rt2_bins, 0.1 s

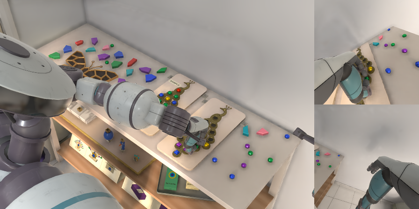R 717 -381 264, 0 0 -100, 100 0 0, 119, tips 21 -14 152, 30 130 154, 6 130 155. L 668 63 17, 1 0 -100, -96 -29 -1, 4, tips 24 -39 133, 27 -71 135, 9 -56 78. Base. Camera 2 -543 1083, 45 56 -69, 77 -64 -1

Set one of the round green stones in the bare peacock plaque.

0 128 128 128 128 128 128 0 128 128 128 128 128 128 128 128 128 128 128 132 128 128 128 255 127 135 130 126 122 131 128 128 128 128 128 128
